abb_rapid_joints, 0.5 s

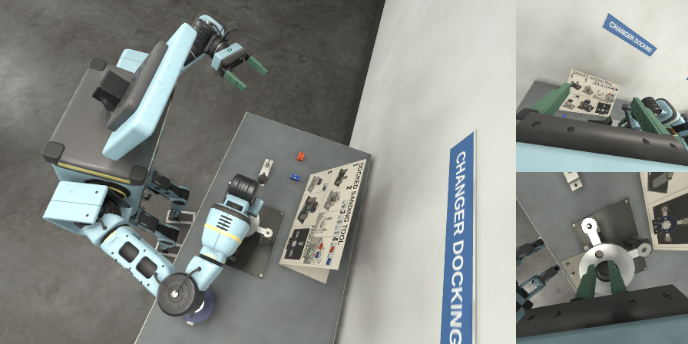R joints 115 36 -85 110 -85 93 6, 451 -129 205, 5 5 -100, 92 -38 2, 23. L joints 101 60 -30 139 71 -73 -118, 421 189 497, 84 -51 -21, -45 -85 25, 110. Torso joints 459. Base. Camera 461 -457 1154, 2 45 -89, 99 12 8
T_ROB_R: MoveAbsJ [115.0,36.3,-84.6,109.8,-85.1,93.0,6.5], vmax, fine, tool0;
T_ROB_R: g_MoveTo 22.6;
T_ROB_L: MoveAbsJ [101.4,60.3,-29.8,138.8,70.9,-73.0,-118.0], vmax, fine, tool0;
T_ROB_L: g_MoveTo 110.0;
Set_torso [458.6];
Set_base [0.0,0.0,0.0];

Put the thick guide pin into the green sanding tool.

T_ROB_R: MoveAbsJ [113.6,23.7,-85.6,106.7,-96.1,82.2,30.3], vmax, fine, tool0;
T_ROB_R: g_MoveTo 36.3;
T_ROB_L: MoveAbsJ [101.5,60.3,-29.8,138.8,71.0,-73.1,-118.1], vmax, fine, tool0;
Set_base [-0.1,0.0,0.0];
